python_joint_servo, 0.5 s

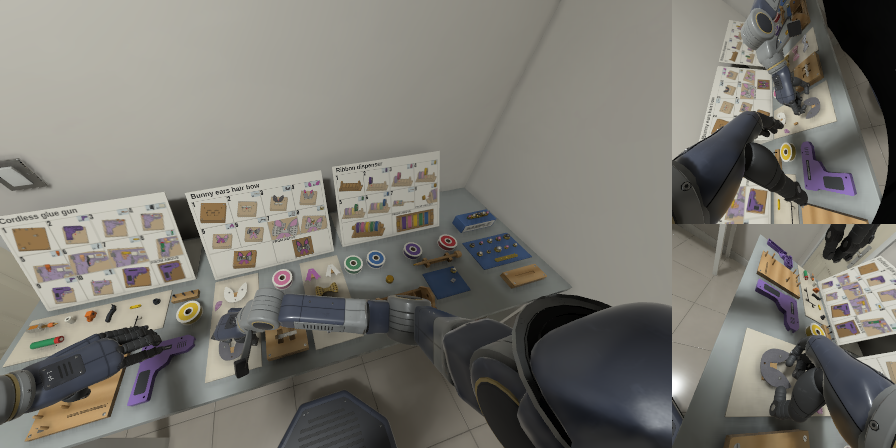R joints -2 35 -70 81 31 -55 2, 357 182 27, 1 2 -100, 34 94 2, 20, tips 17 23 106, 17 71 107, 6 44 74, -10 40 66, -22 39 59. L joints 101 23 -50 121 67 -116 -82, 310 354 179, 27 17 -95, -43 90 4, 96, tips 15 12 123, 21 -106 124, 4 -106 125, -13 -107 122, -28 -104 102. Torso joints 626. Base. Camera 110 -20 688, 66 -18 -73, -26 -96 0
right.servo_j([-0.044, 0.603, -1.230, 1.422, 0.545, -0.966, 0.035])
right.gripper.move(0.020)
right.move_thumb(0.017, 0.023, 0.106)
right.move_index(0.017, 0.071, 0.107)
right.move_middle(0.006, 0.044, 0.074)
right.move_ring(-0.010, 0.040, 0.066)
right.move_little(-0.022, 0.039, 0.059)
left.servo_j([1.756, 0.403, -0.867, 2.106, 1.163, -2.016, -1.428])
left.gripper.move(0.096)
left.move_thumb(0.015, 0.012, 0.123)
left.move_index(0.021, -0.106, 0.124)
left.move_middle(0.004, -0.106, 0.125)
left.move_ring(-0.013, -0.107, 0.122)
left.move_little(-0.028, -0.104, 0.102)
torso.move(0.626)
base.move(0.000, 0.000, 0.000)

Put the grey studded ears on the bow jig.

right.servo_j([-0.047, 0.577, -1.237, 1.367, 0.536, -0.904, 0.009])
right.gripper.move(0.014)
right.move_thumb(0.017, 0.027, 0.106)
right.move_index(0.017, 0.066, 0.107)
right.move_little(-0.021, 0.038, 0.059)
